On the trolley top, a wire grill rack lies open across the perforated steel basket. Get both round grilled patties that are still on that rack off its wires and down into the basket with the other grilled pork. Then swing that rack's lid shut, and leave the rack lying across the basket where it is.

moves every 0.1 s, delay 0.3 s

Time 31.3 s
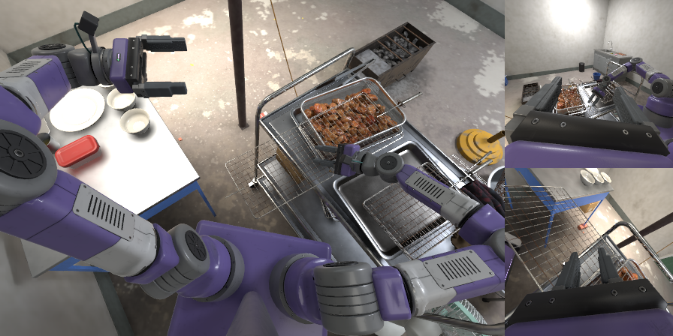C566 R553688342428552545502436577034e625627253 L467593347599507508507512401094e428562275

R493510461524485506500e490557452
R494518468525488507500e482563455
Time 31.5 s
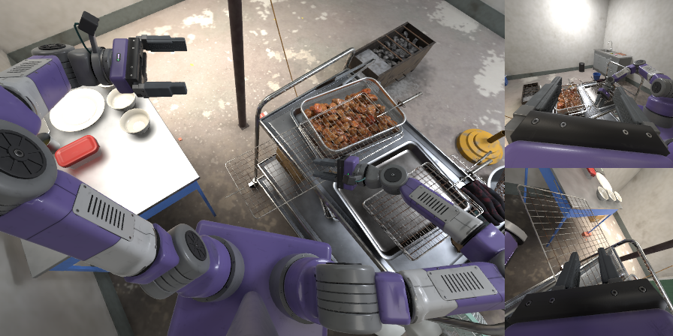C566 R551688329422550537486428568034e626631244 L467593347599507508507512401094e428562275

R495529478525492509500
R496539491525496511500
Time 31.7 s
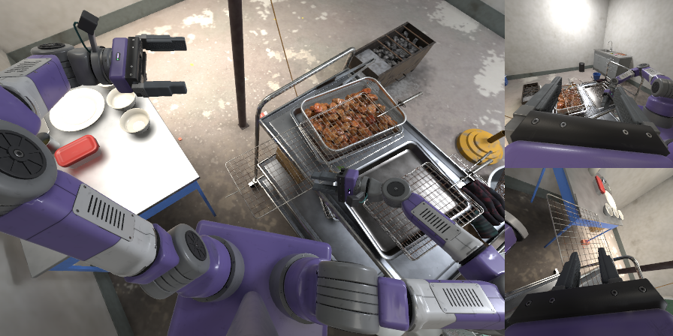C566 R549688318416544533478418554034e626639233 L467593347599507508507512401094e428561275

R495540502520499510500
R493531510511500506500
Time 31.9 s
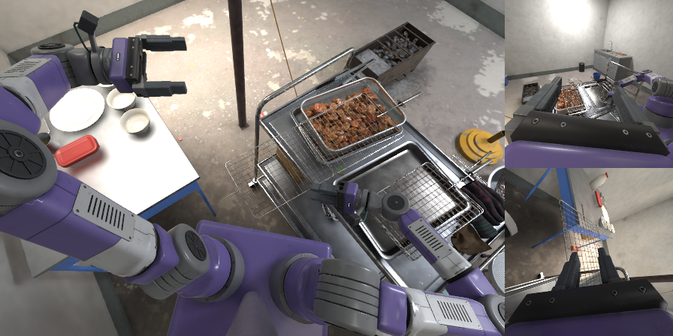C566 R547692311411533532478409535034e622652223 L467593347599507508507513401094e428561275

R494518510
R497507506
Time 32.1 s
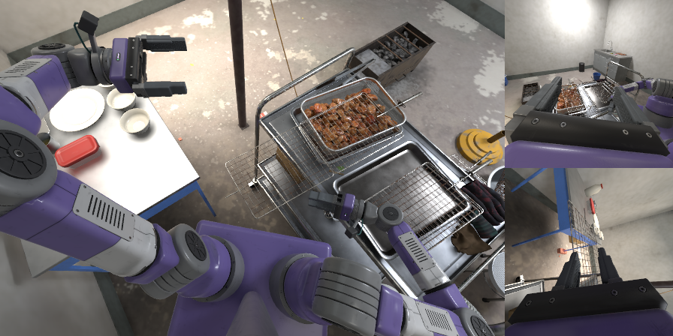C566 R547700309408520534485403517034e614668217 L467593347599507508507512401094e428561275

R499501501500500499500
R500500500
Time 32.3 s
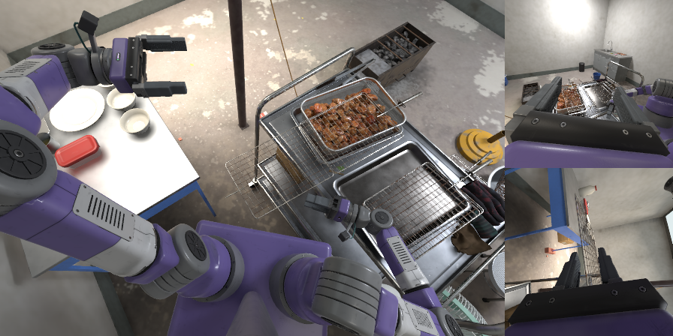C566 R545707310407511536491401507034e609678218 L467593347599507508507512401094e428561275

hold
R498501502
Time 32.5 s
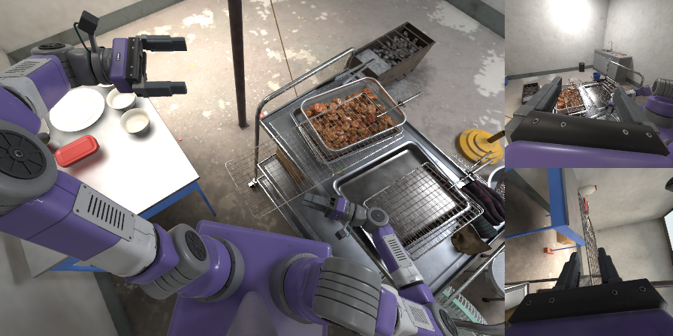C566 R545709312407511536491401507034e609679220 L467593347599507508507512401094e428561275

R492501503e497506502
R487501505e496507505
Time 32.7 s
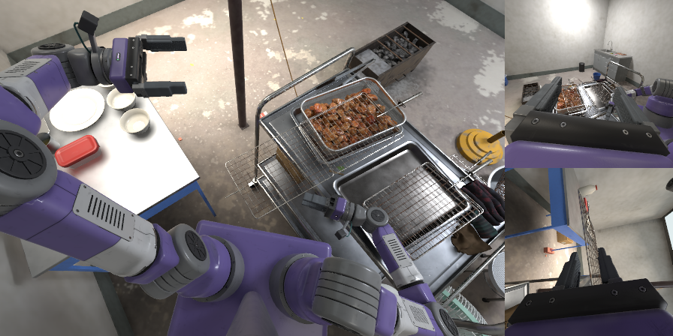C566 R544709312407512536490401507034e609679220 L467593347599507508507512401094e428561275

R484501506
R484502506
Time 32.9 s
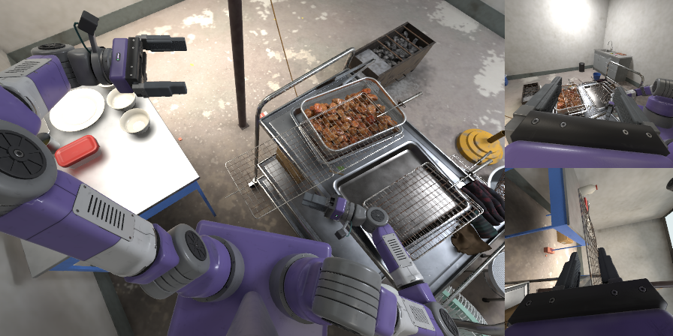C566 R544709312407512536490401507034e609679220 L467593347599507508507512401094e428561275

R485502506
R489501504
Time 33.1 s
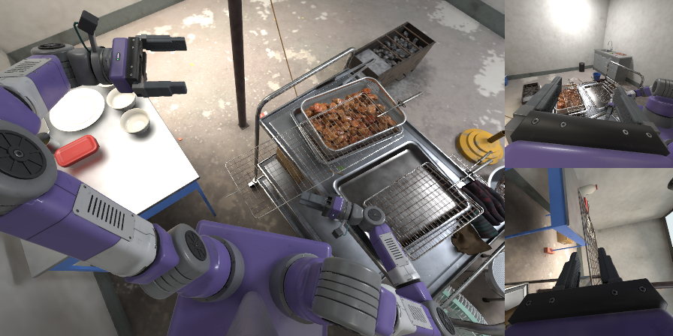C566 R541709313407512536490401507034e608681221 L467593347599507508507512401094e428561275

hold
hold
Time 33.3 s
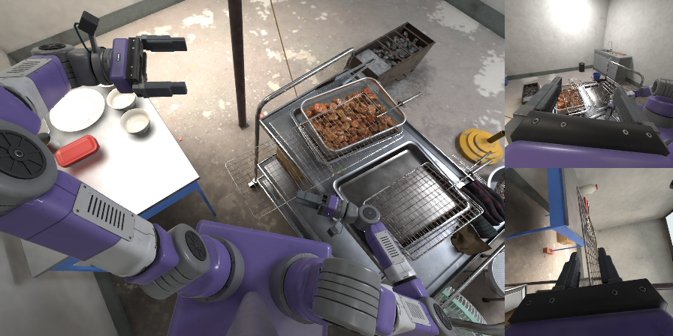C566 R538710314407512536490401507034e608682223 L467593347599507508507512401094e428561275

hold
R500500500500500500472
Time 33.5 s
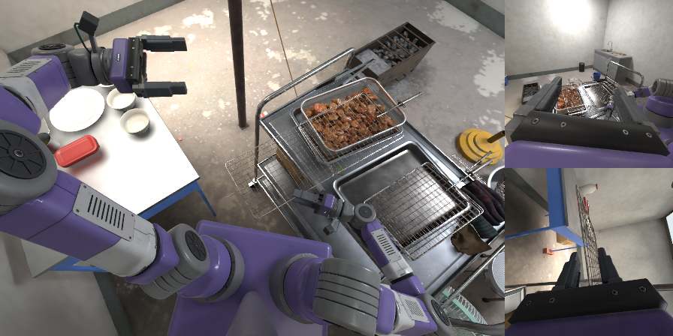C566 R535710315407512536490401507034e607683224 L467593347599507508507512401094e428561275

hold
hold
hold
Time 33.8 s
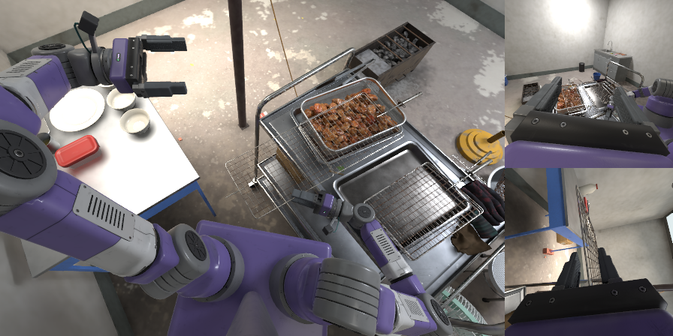C566 R535710315407512536490401507034e607683224 L467593347599507508507512401094e428561275

hold
hold
hold
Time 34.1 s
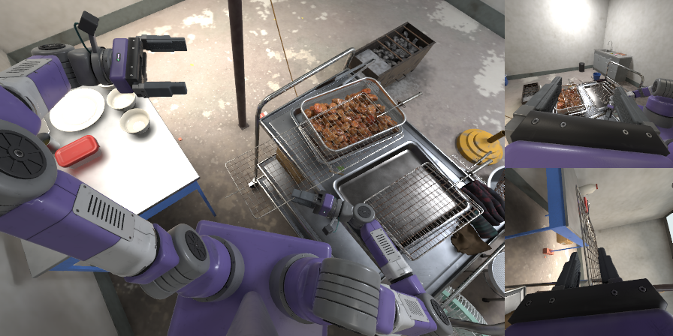C566 R535710315407512536490401507032e608683224 L467593347599507508507512401094e428561275

R500500500500500500497
hold
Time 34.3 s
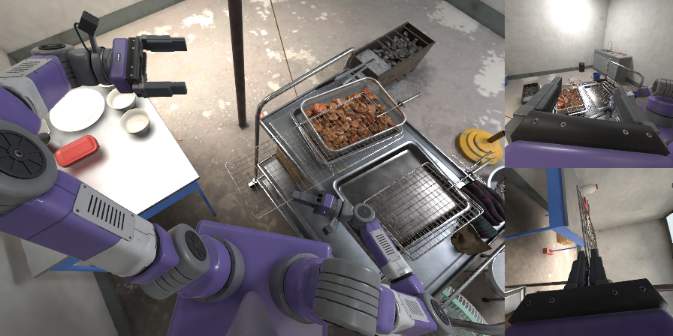C566 R535710315407512536490401507005e607683224 L467593347599507508507512401094e428561275

hold
R500501500499500500507
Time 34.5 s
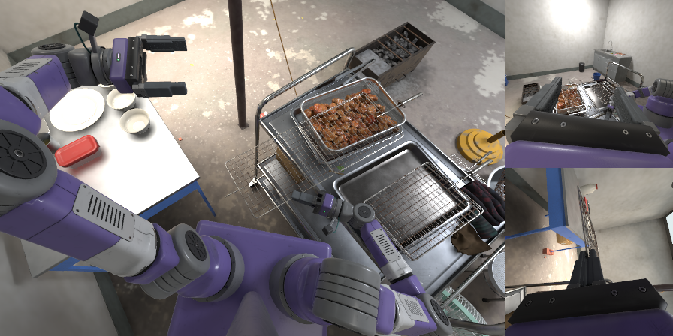C566 R535710315407511536490401507005e607683224 L467593347599507508507512401094e428561275

hold
hold
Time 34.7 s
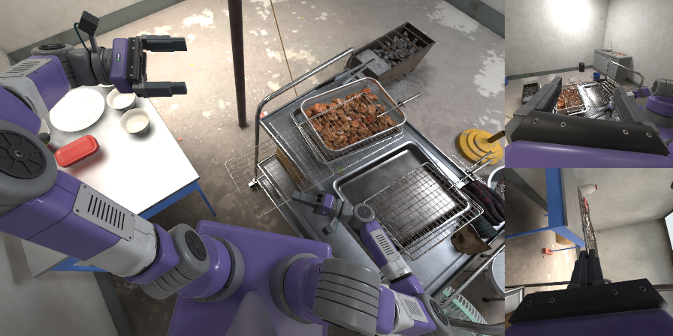C566 R535710315407511536491401506004e607683224 L467593347599507508507512401094e428561275

hold
hold
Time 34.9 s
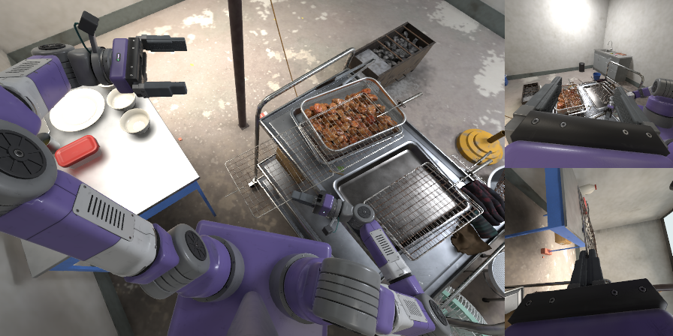C566 R535710315407510536491401505004e607684224 L467593347599507508507512401094e428561275

hold
hold
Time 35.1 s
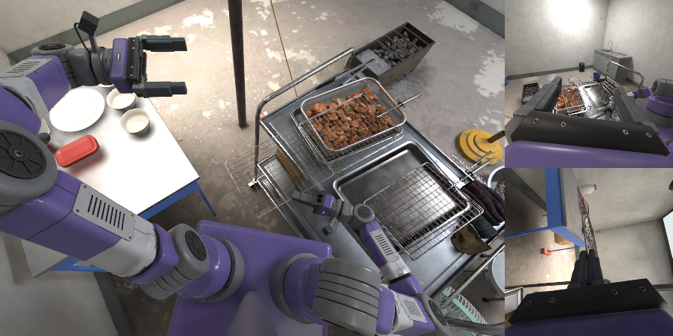C566 R535710315407510536491400505004e607684224 L467593347599507508507512401094e428561275

R496500508499501500500
R490500516499503500500
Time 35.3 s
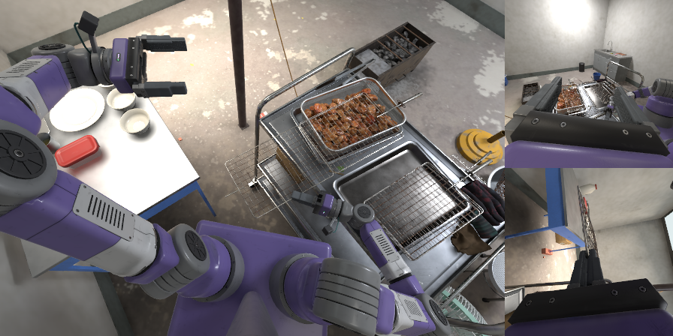C566 R535710315407511536491401506004e607683224 L467593347599507508507512401094e428561275

R483499526499505500500e503502522
R477497533499507501500e502504529
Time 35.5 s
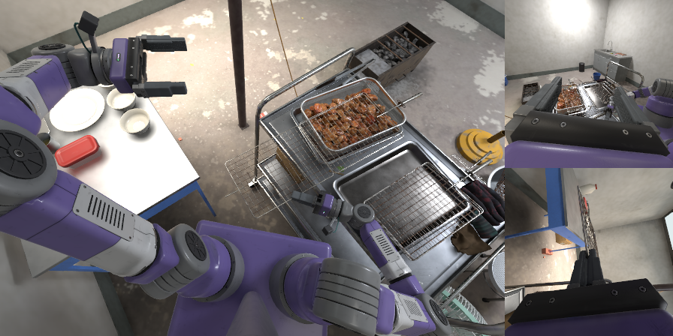C566 R535710315407511536491401506004e607683224 L467593347599507508507512401094e428561275

R475487538498508508500e497509531
R475476538496509516500e491513529
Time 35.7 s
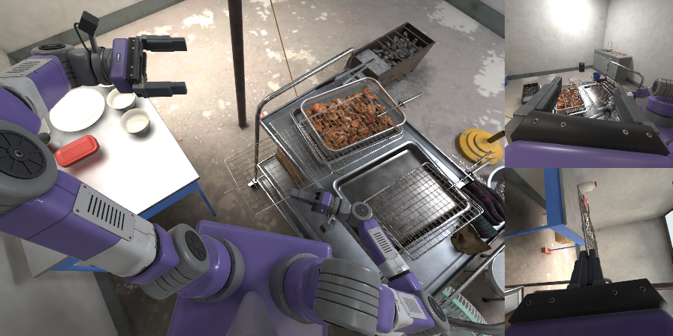C566 R533710319408511538491401507004e607684227 L467593347599507508507512401094e428561275

R481468532496508522500e485517520
R489464525498506525500e481520511
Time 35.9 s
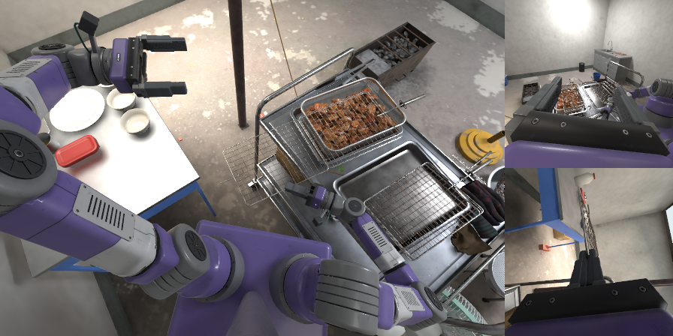C566 R528710326410510543492401507004e607685233 L467593347599507508507512401094e428561275

R498461520497505527500e482517507
R504461516494503527500e487511506
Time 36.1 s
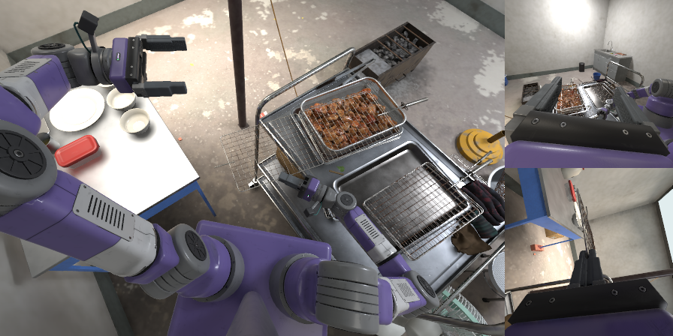C566 R523705334413502548503400509004e606688239 L467593347599507508507512401094e428561275

R511462512492501526500e492507503
R517463509492500526500e496504500
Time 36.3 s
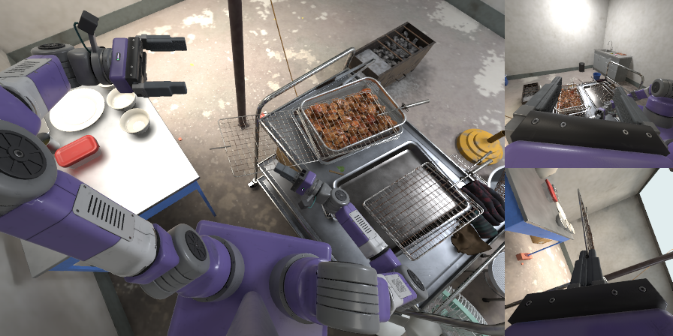C566 R520697339416487553521403510003e602692242 L467593347599507508507512401094e428561275

R523465508492500527500e499501499
R526468508492500527500e500500499
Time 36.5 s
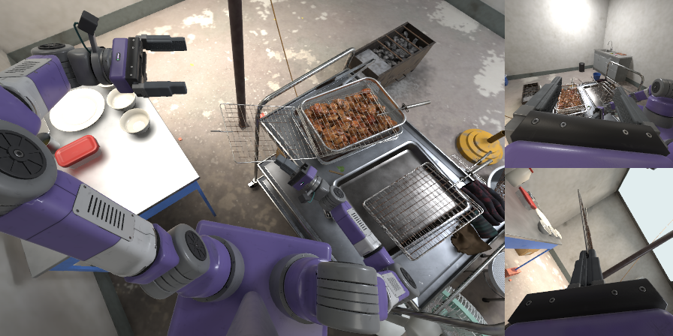C566 R521689343421473555540409513003e599694243 L467593347599507508507513401094e428561275

R529472509491501526500e500500498
R531475510490501526500e500500496
